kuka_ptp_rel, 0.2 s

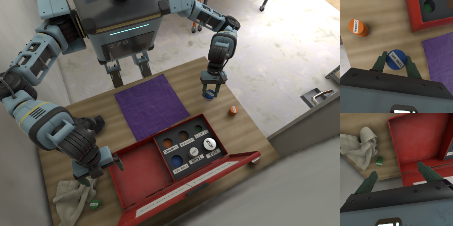R joints 123 39 -89 74 -95 83 -146, 662 -287 998, 27 1 -96, -3 100 1, 110. L joints 65 59 -37 126 61 -86 28, 478 275 898, 38 -17 -91, -40 -92 0, 49. Torso joints 403. Base. Camera 837 -153 1690, -39 23 -89, 42 91 5

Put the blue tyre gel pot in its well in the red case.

L: PTP_REL {A1 6.06, A2 -4.07, A3 -0.18, A4 -1.12, A5 1.84, A6 -6.00, A7 1.41}
L: GRIP(39.1)
